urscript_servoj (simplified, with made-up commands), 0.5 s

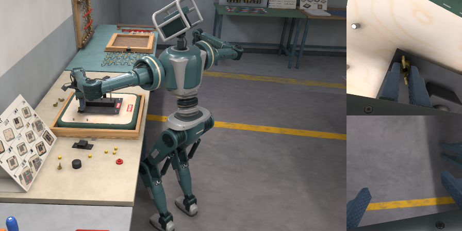R joints 130 103 -116 121 -90 106 -115, 293 -456 186, 0 0 -100, 71 70 0, 110. L joints 67 89 -74 111 87 -84 77, 360 444 107, 0 0 -100, 82 -57 0, 14. Torso joints 398. Base. Camera -1156 1284 1030, 60 -63 -50, -71 -70 4
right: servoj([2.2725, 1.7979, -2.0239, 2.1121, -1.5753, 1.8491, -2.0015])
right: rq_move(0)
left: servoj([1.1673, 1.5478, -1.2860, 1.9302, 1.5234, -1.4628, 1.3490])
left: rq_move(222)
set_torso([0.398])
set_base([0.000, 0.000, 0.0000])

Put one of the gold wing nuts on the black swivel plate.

right: servoj([2.2728, 1.7972, -2.0234, 2.1123, -1.5745, 1.8499, -2.0007])
left: servoj([1.1472, 1.5548, -1.2666, 1.9335, 1.5242, -1.4612, 0.8444])
left: rq_move(232)
